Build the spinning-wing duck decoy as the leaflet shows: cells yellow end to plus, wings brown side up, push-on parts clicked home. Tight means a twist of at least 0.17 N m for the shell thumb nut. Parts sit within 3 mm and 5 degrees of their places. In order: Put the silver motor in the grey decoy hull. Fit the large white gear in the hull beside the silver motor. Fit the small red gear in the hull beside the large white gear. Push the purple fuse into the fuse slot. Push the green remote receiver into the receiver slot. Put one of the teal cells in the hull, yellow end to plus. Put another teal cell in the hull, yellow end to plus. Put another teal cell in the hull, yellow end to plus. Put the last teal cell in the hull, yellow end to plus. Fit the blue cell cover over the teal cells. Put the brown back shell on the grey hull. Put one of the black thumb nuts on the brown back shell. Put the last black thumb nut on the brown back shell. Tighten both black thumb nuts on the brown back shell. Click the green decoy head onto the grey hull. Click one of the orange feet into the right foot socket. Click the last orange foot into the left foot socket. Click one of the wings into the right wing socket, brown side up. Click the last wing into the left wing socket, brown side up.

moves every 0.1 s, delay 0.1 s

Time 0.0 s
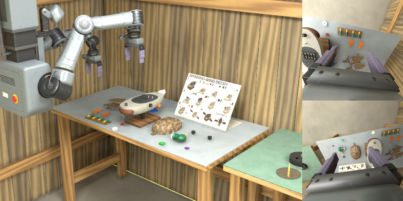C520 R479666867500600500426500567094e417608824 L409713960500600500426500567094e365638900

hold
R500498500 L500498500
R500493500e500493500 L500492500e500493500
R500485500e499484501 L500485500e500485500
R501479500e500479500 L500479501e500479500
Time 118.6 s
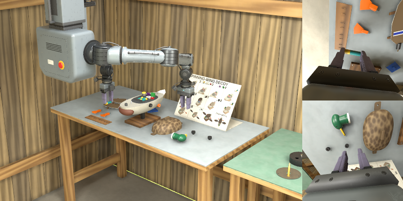C520 R552746895500600500426500568033e525652832 L432757959500600500565500576048e374654992

L543475497
L544476497501501500500
L545478496e537481481
L546481494500501500500e538477478
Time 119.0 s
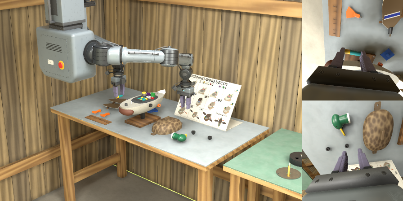C520 R552746895500600500426500568033e525652832 L453745957499600500566500575048e393646984

L547484493e538484473
L547490490
L545497487
L534503488
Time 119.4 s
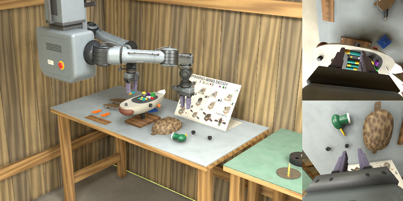C520 R552746895500600500426500567033e525652832 L472740954499600500567501574048e405642975

L520507491
L508505496
hold
L500500500
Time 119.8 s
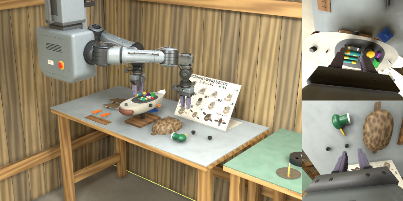C520 R552746895500600500426500567033e525652832 L480742950499600500567500574048e414645966

hold
L500501500500501500500
hold
L499502500
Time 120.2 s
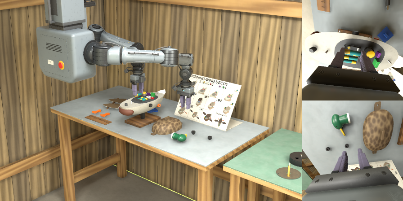C520 R552746895500600500426500567033e525652832 L480742950499600500567500574048e414645966

L499503500
L500504500
L500504500
L500504499
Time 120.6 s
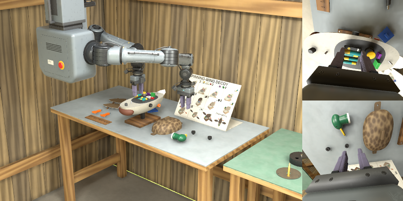C520 R552746895500600500426500568033e525652832 L479744950499600500567500574048e414646966

L500503500
L501503501
L500505501
L500507500
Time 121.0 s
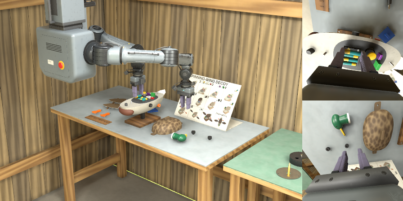C520 R552746895500600500426500568033e525652832 L480745950499600500567500574048e414647966

L500505500
hold
hold
L500501500500500500510
L500501500500500500505
